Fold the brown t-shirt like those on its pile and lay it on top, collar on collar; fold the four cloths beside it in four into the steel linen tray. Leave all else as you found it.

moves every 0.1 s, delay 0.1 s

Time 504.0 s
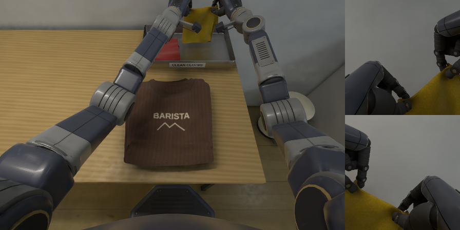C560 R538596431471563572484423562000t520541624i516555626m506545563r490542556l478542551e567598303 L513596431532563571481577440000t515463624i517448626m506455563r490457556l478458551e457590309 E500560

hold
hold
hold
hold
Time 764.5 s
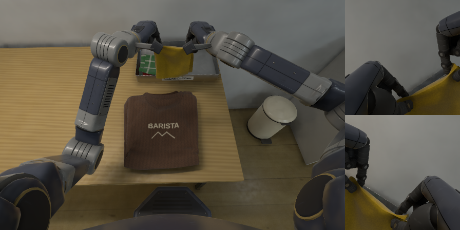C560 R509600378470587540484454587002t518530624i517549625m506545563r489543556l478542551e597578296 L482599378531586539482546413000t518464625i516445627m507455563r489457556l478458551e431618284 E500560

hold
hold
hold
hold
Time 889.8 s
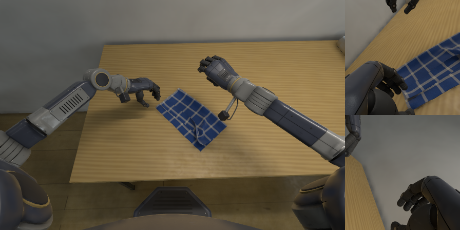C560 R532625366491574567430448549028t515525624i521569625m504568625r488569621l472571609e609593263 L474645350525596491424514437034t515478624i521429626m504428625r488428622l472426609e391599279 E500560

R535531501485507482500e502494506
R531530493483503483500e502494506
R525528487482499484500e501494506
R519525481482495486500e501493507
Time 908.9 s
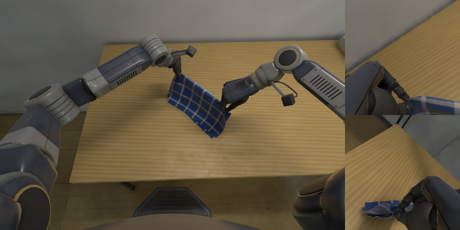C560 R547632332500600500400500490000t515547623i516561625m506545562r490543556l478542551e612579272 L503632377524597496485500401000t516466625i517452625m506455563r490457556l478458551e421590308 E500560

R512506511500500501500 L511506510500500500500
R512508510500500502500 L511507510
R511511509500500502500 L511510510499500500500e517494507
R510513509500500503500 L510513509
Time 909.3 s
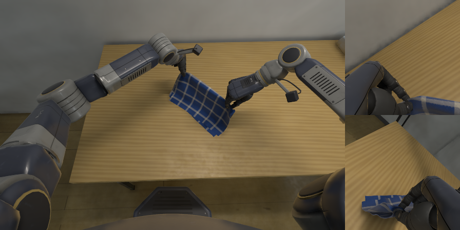C560 R553636337497600500400497491000t515547623i516561625m506545562r490543556l478542551e611581273 L509636382524597495485498401000t516466625i517452625m506455563r490457556l478458551e428588311 E500560

R509514508500500503500 L509514509499499500500
R509515508500500503500e495505506 L508515508499499500500
R508515507500500503500 L507514507498500500500
R508515506500500504500 L507515506497500500500
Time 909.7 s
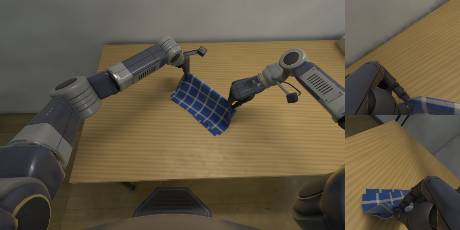C560 R557642341492600499401492491000t515547623i516561625m506545562r490543556l478542551e609584275 L513642385524597492485495401000t516466625i517452625m506455563r490457556l478458551e435588312 E500560

R507516506500500504500 L506516506497500501500
R506517505500500505500 L505517505497500501500
R505517504500500505500 L505517505497500500500
R505518504500500505500 L504517504497500500500
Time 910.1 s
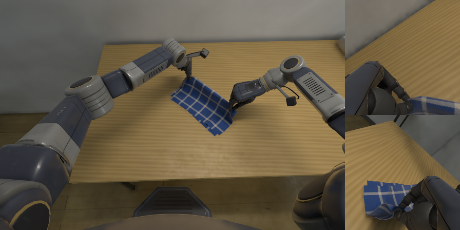C560 R560650343484599499402484490000t515547623i516561625m506545562r490543556l478542551e605589276 L515650388523597487485490402000t516466625i517452625m506455563r490457556l478458551e444588312 E500560

R505518503499500505500 L503517503497500500500
R504518502499500505500 L503517503497500501500
R503516502500500504500e490505510 L502516503498500501500
R502515501500500504500e490503510 L501514501498500500500
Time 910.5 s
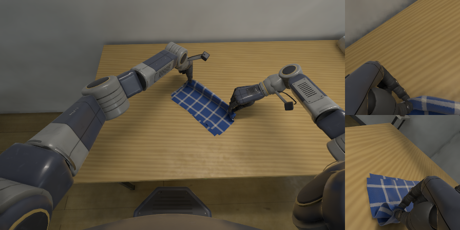C560 R561658345477597498403476491000t515547623i516561625m506545562r490543556l478542551e601593279 L517658390522596482485485402000t516466625i517452625m506455563r490457556l478458551e456587311 E500560

R501511500500500503500 L500511499498499500500
R500508499500500502500 L499507498
L499502498500500500500
R499500499
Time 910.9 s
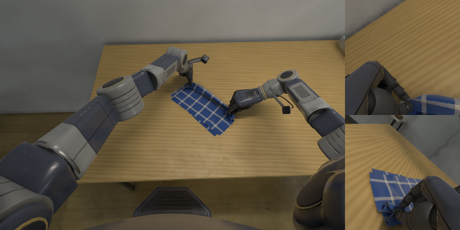C560 R562662345473596497404473491000t515547623i516561625m506545562r490543556l478542551e598595281 L518662390522596480485483403000t516466625i517452625m506455563r490457556l478458551e463585310 E500560

hold
hold
L498499497
hold
R498499499 L496499497 B500499500
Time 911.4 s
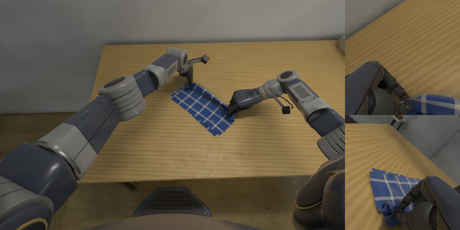C560 R562662345473596497404473491000t515547623i516561625m506545562r490543556l478542551e598595281 L518662390522596480485483403000t516466625i517452625m506455563r490457556l478458551e464585310 E500560

R495499498 L494499497 B501497500
R492499496500500501500 L492499496 B503494500
R491499495 L490498495 B504492499
R490500496 L488499494 B504490499
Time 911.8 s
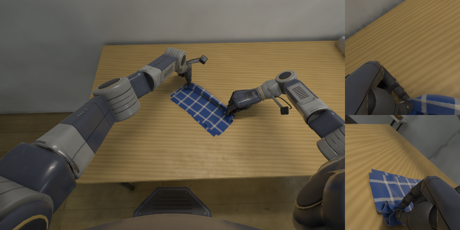C560 R559662345472596497404472491000t515547623i516561625m506545562r490543556l478542551e599596281 L515662390522596480485483403000t516466625i517452625m506455563r490457556l478458551e457588311 E500560

R487500495 L487499493 B504488499
R485499493 L485499492 B505487499
R485499493 L484498493 B506486499
R485499494 L484499493 B506486499
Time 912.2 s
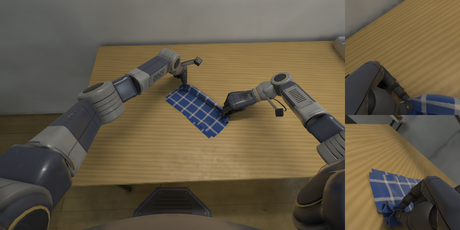C560 R554662343472596497404472491000t515547623i516561625m506545562r490543556l478542551e599598278 L509662387522596480486483402000t516466625i517452625m506455563r490457556l478458551e446592311 E500560

R485499494e501501499 L484500493499500500500 B505486499
R485499494 L485499493e483502499 B505487499
R487499494 L486498493 B505488499
R488499495 L488498494 B504490499
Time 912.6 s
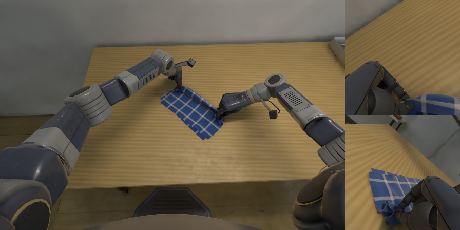C560 R547662340472596497404472491000t515547623i516561625m506545562r490543556l478542551e599598276 L503662385522596480486483403000t516466625i517452625m506455563r490457556l478458551e438593310 E500560

R490499496500499500500 L490500495 B503492500
R493499496 L492499497500499500500 B503494500
R495499497 L494499497 B502496500
hold
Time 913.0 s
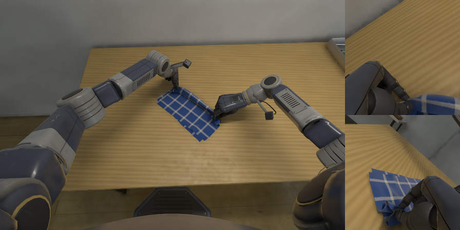C560 R545662339472596497404472490000t515547623i516561625m506545562r490543556l478542551e599599276 L500662384522596480487482402000t516466625i517452625m506455563r490457556l478458551e434594308 E500560

R498499499
hold
hold
hold
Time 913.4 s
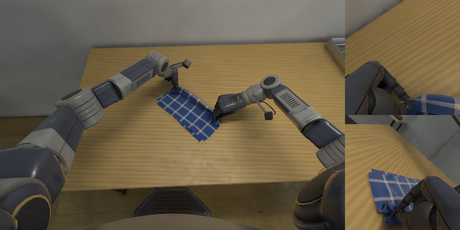C560 R545662339472596497404472490000t515547623i516561625m506545562r490543556l478542551e599599276 L500662384522596480487482402000t516466625i517452625m506455563r490457556l478458551e435595309 E500560

hold
R502499501 L501499501
R504499503500500501500 L504499503
R507499506500500502500 L507499506499500500500
R509500508500500502500 L508500508
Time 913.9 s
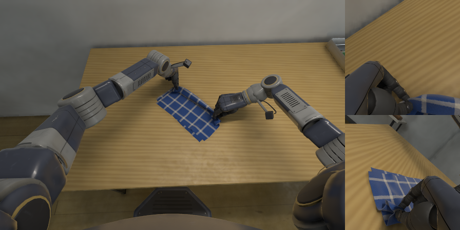C560 R546662341471596497405471490000t515547623i516561625m506545562r490543556l478542551e598599278 L501662385522595479487482403000t516466625i517452625m506455563r490457556l478458551e438593310 E500560

R510501509500500503500 L509500509499500500500
R510501508500500503500 L509501508498500500500
R508500506500500502500 L507500506
R505500504500500502500 L504500503
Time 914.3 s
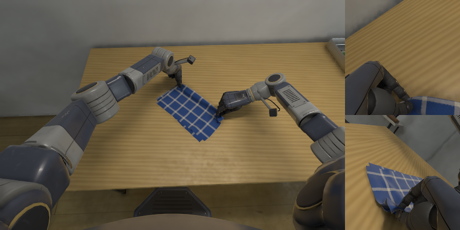C560 R550663345467594497406467490000t515547623i516561625m506545562r490543556l478542551e596598281 L505663389521595476486479403000t516466625i517452625m506455563r490457556l478458551e449589311 E500560

L501500501
R499500500
hold
R499499499
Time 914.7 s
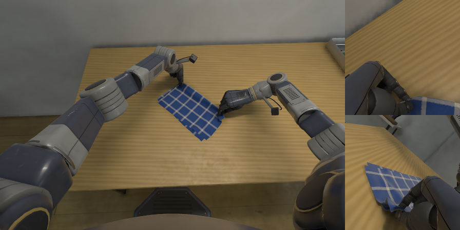C560 R551663346466594497407465490000t515547623i516561625m506545562r490543556l478542551e595598283 L506663390521595477486479403000t516466625i517452625m506455563r490457556l478458551e451589311 E500560

hold
hold
L499498497
R500499498
hold
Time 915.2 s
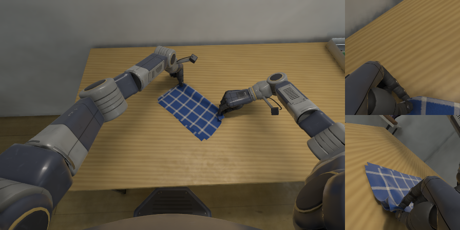C560 R551663346466594497407465490000t515547623i516561625m506545562r490543556l478542551e595598283 L506663390521595477487479403000t516466625i517452625m506455563r490457556l478458551e451589311 E500560

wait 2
R500499499500500499500t502512494i502485495m500500501r500500501 L499499499501500500500t501479492i503516492m500500501r500500501l500500501
R501499499t500497499i500496498m500499505r500500503l501499503 L499498499502500500500t500493497i501500499m500501505r500501502l501502502
R502499500500500499500t500479501i499509500m500499509r500498508l501498507 L499498499502500500500t499509499i498481501m500502508r500502505l501501505
R502499500500500498500t500474501i499514501m500499506r500499506l500498505 L499499500502500500500t499516500i498475501m500500506r500503508l500502504
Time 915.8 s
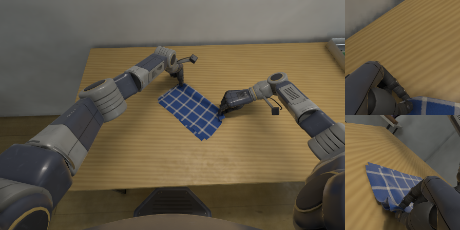C560 R552663346466594497406466490000t515544623i516560624m507544565r490542558l478541553e595598283 L506663390521595478486481403000t516465624i518450625m506456566r490457557l478459552e450589311 E500560

R502499499t500475501i499514501m500500503r500499503 L499499501502500499500t499518500i497475500m500500506l500501503
R502499499t500488501i500507501m500500502r500500502l500500502 L500498500503500499500t500510500i499488500m500500502r500501505
R502498499500500499500t500496500m500500504r500500502 L500498500t500503500m500500502l500500502
R502499499501500498500 L499499500502500500500i500501500m500500502
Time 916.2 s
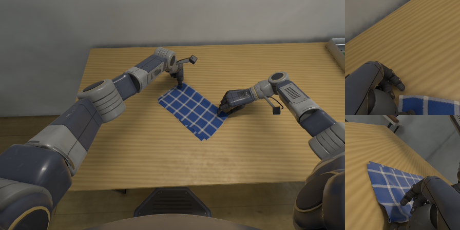C560 R553663346468595496406468490023t515521624i515575625m507544571r490541564l478539558e596597283 L507663391522596482486484402026t515481624i515425625m506456572r490460565l478460556e449590311 E500560

R502499500501500498500t500498500r500500502l501500501 L499498500503500500500
R502499500i500499500 L500498500503500499500l501500502
R502499499500500499500t500499500r500499501 L499499500502500499500
R502499499500500498500 L498499500502500500500
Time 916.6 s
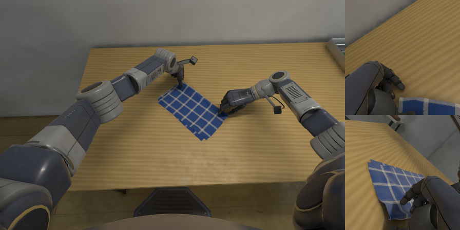C560 R555663346470595497405470490025t515519624i515575626m507544574r490541566l479539559e596597283 L507663392523596485486488402025t515481624i515426625m506456574r490460566l479460558e448591311 E500560

R502499499 L499499500503500500500l500501501
R501498499500500499500 L500499500
hold
R500499499t500501500 L500498499501500500500
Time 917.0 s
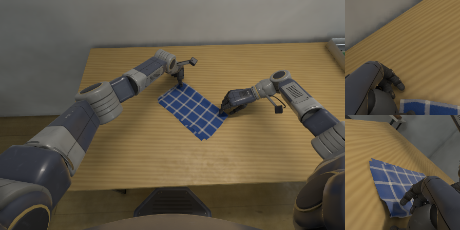C560 R556663346472596497405472490025t515519624i515574626m507544574r490540566l479539559e596596283 L507663393523597487486490401025t515481624i515426625m506456574r490460566l479461560e448591311 E500560

hold
L498499498
hold
R499499499
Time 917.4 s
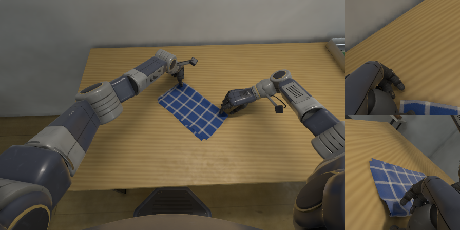C560 R556663346472596497405472490024t515519624i515574626m507544574r490540566l479539559e596596283 L507663393522597488486491401025t515481624i515426625m506456574r490460566l479461560e447591311 E500560

R503499499500500498500 L500498499502500499500
R507498500501500497500 L501496501504500499500
R511497500501500496500 L500495503506500499500
R512497500500500496500e504490503 L500493503508500499500
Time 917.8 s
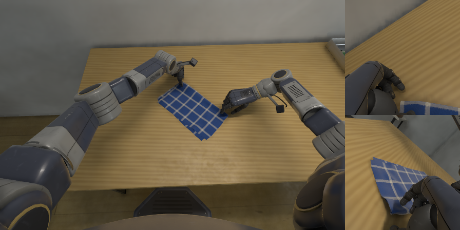C560 R558663347475597497404475490024t515519624i515574626m507544574r490540566l479539559e597595282 L507662394523597492486495401025t515481624i515426625m506456574r490460566l479461560e446592310 E500560

R509495500500502496500e506491501 L499491501507498499500
R505491500500503496500 L499488499505497499500
R501486499499503496500 L499486498503496499500
R500482500499504496500 L499484497502496500500e492495503
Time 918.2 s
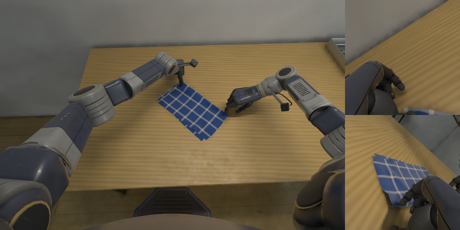C560 R562660347481598498402480493024t515519624i515574626m507544574r490540566l479539559e601592281 L508658395525597502489504401025t515481624i515426625m506456574r490460566l479461560e440593310 E500560

R500480500499504497500 L499483496501496500500e493494503
R500479500499504498500 L499483496501496500500e494495502
R499482500499503498500 L500485497501497500500
R499487499499502498500 L499489497501498500500
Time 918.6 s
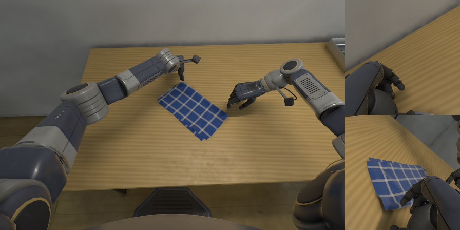C560 R563652348485599497401485499024t515519624i515574626m507544574r490540566l479539559e604588279 L508652395524597505495506400025t515481624i515426625m506456574r490460566l479461560e437591311 E500560

R499492499 L499494498
hold
hold
hold
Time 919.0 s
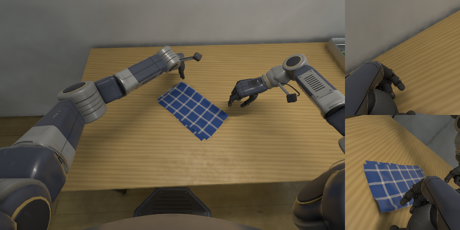C560 R563649347486599496401486500024t515519624i515574626m507544574r490540566l479539559e605588279 L508650394524597506497507400025t515481624i515426625m506456574r490460566l479461560e437591311 E500560

R499499499
hold
R498499500 L499499499
hold
L500499499
hold
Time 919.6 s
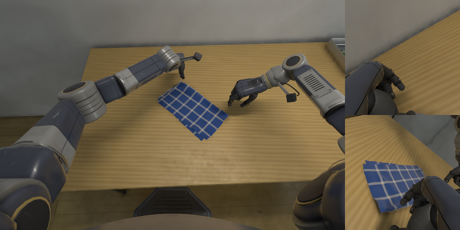C560 R563649348486599496401486500024t515519624i515574626m507544574r490540566l479539559e605588279 L508650394524597506497507400025t515481624i515426625m506456574r490460566l479461560e437591311 E500560

hold
R497498502499501500500t500498500i500502500 L497498494500498500500t500502500i500498500
R494497507499503500500 L495497488500496499500
R490496511498505500500 L492497481500494499500
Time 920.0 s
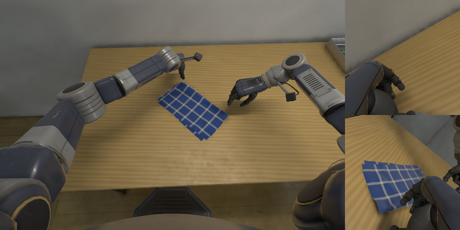C560 R561649349486599496401486502026t515518624i515576626m507544574r490540566l479539559e604587280 L507649392525597506499507400027t515482624i515424625m506456574r490460566l479461560e435592310 E500560

R487495513497507500500 L491496476500492499500
R485495515496508500500 L491496472500491499500
R484496517496509500500 L492496470500490499500e487510491
R483498516496509500500 L493497469500490499500
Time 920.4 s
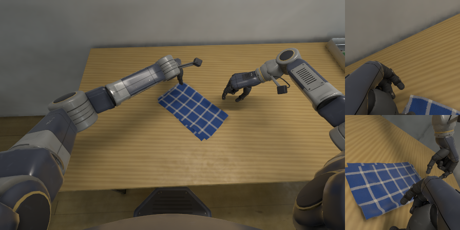C560 R556647356485598491402486515027t515518624i515576626m507544574r490540566l479539559e601587286 L504647381525596510513507401028t515483624i515424625m506456574r490460566l479461560e428597306 E500560

R482498514496509499500 L494498469500490499500
R481498513496509499500e491495513 L495499469499490499500
R481498512496509500500 L496499469499489500500
R481499509495509500500 L498500469499489500500
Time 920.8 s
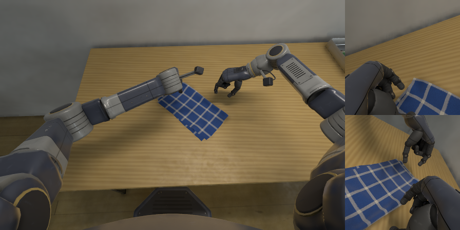C560 R548647363484598487405488528027t515518624i515576626m507544574r490540566l479539559e597586291 L502647369525596514529507404028t515483624i515424625m506456574r490460566l479461560e425603301 E500560

R480500507495509500500 L500501469500490499500e503510493
R478501506496509500500 L501502466500490499500e503510492
R476503506496510499500 L501504464499490499500e506512490
R474505505496510499500 L503506463499490499500e509513489
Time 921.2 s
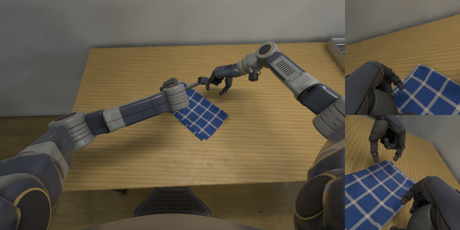C560 R539648366482597482410491542027t515518624i515576626m507544574r490540566l479539559e593586294 L502648354524595518543506410028t515483624i515424625m506456574r490460566l479461560e426608296 E500560

R475507504495509499500 L504508465499489499500e512512490
R479510503495509499500 L505511472499489498500e513510492
R484512502496509499500 L505513481499490498500
R490515500497506499500 L503516490498494499500
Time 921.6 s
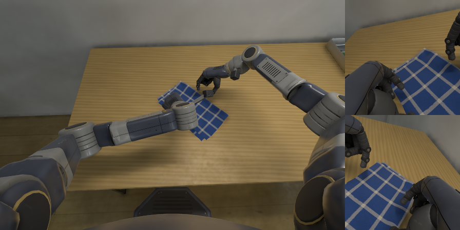C560 R530652368481595477417496555027t515518624i515576626m507544574r490540566l479539559e590587297 L504652343523595520557503418028t515483624i515424625m506456574r490460566l479461560e432613292 E500560

R494518498498502499500 L502518497498498499500
R496517497499500499500 L502517501
R498513497 L501514502499500499500
R499507497 L500508501
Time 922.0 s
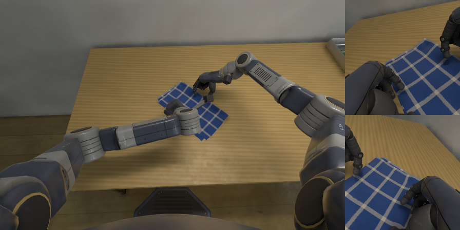C560 R528660367481595475417498556027t515518624i515576626m507544574r490540566l479539559e586590298 L505660343524595519559501419028t515483624i515424625m506456574r490460566l479461560e433614290 E500560

hold
hold
hold
R500501500 L500501500
R501504500 L501503500
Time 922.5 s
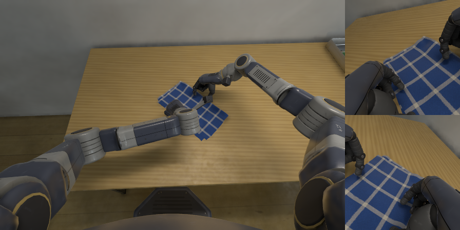C560 R528660367481595475417498556027t515518624i515576626m507544574r490540566l479539559e586591298 L505660343524595518559500419028t515483624i515424625m506456574r490460566l479461560e433615290 E500560

R501506500 L501505500
R501507500 L501507500
R500508499e494500504 L501509500
R499508499e494500504 L500509499
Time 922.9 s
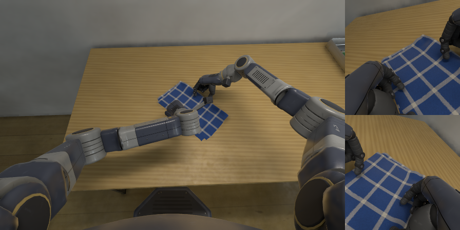C560 R529663367481595475417498556027t515518624i515576626m507544574r490540566l479539559e584592298 L506663343524595518559501419028t515483624i515424625m506456574r490460566l479461560e434615290 E500560

R500506499500500499500 L499507499
R500505499 L499505499
hold
Lt499500500
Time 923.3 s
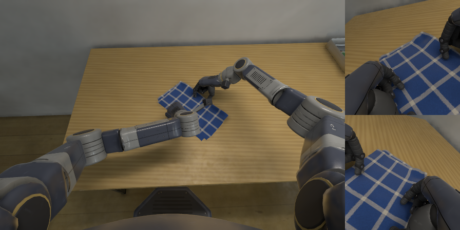C560 R529665368482595475417499556027t516518624i515576626m507544574r490540566l479539559e583592300 L506665344525595518559500419028t516483624i515424625m506456574r490460566l479461560e434615290 E500560

hold
Ri499500500 Lt498500500
Rt499504501i499496500 Lt499496500i500504500
Rt499505500i499495500 Li500505500
R500504498i500495500
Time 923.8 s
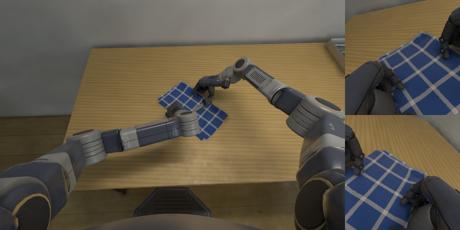C560 R529665368482595475417499556026t516518625i515574626m507544574r490540566l479539559e583592300 L506665344525595518558500419026t516482624i515426625m506456574r490460566l479461560e434615290 E500560

Rt499506500i500494500 Lt499496500i500505500
Ri500494500 Lt499496500i500505500
Rt499505500i500493500 Li500505500
Rt499506499i500493499 Lt499501500i500505500
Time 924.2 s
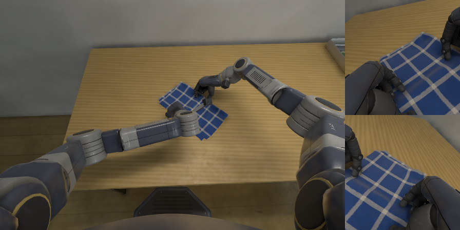C560 R529665368482595475417499556021t516520625i515569626m507544574r490540566l479539559e583592300 L506665344525595518558500419022t516481624i515431626m506456574r490460566l479461560e434615290 E500560

Rt499507499i500493499 Li500505500
Ri500493500 Li500505500
Li500506500
Rt499505500i500495500 Li500506500
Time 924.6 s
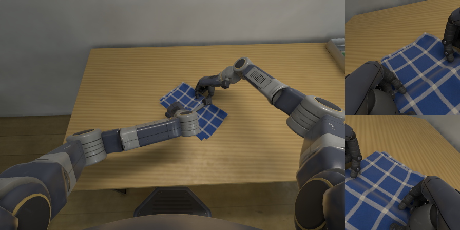C560 R529665368482595475417499556013t515525624i515562626m507544574r490540566l479539559e583592300 L506665344525595518558500419022t516483624i516436626m506456574r490460566l479461560e434615290 E500560

Rt500504500i501493500 Li500507499
Rt500504500i501493500 Li500507499
Rt500505500i501493500 Li500506500
Rt500505500i501492499 Li501505500
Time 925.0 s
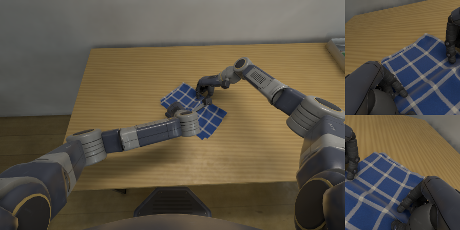C560 R529665368481595475417498556006t516529625i516557627m507544574r490540566l479539559e583592300 L506665344525595518558500419018t516482624i516443626m506456574r490460566l479461560e434615290 E500560

Rt499505500i501491498 Li501505500
Rt499506500i501492498 Li501506499
Rt499506500 Li501505499
Rt499507500 Li501505499
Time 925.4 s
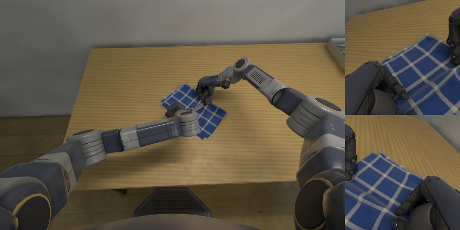C560 R529665368482595475417499556000t516532625i517550625m507544574r490540566l479539559e583592300 L506665344525595518559500419014t516482624i517449625m506456574r490460566l479461560e434615290 E500560

Rt499508499
Rt499507498 Li500503499
Rt499513496i501491497m500500499r500500498l500500499 Lt499494500
Rt500519493i503484493m500500497r500500497l500500497 Lt499486499i501508497m500500498r500499498l500499498
Rt500521492i503482492 Lt500480496i502513494m500500497r500500497l501500497
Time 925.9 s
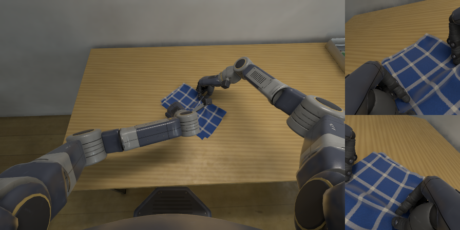C560 R529665368482595475417499556000t516534625i517550625m507544573r490540565l479539559e583592300 L506665344525595518558500419011t516481624i517453624m506456574r490460566l479461560e434615290 E500560

Rm500500497r500500497 Lt500481496i503513494m500500497l501499497
Rm500500497r500500497l501501498 Lt499483496i502513494m500500497r500500497l501499497
R499501498m500500497l501501498 L499500500m500500497r500500497
R499497498m500500497r500500497l501501498 L498496500t500483496m500500497l500500498e500497504
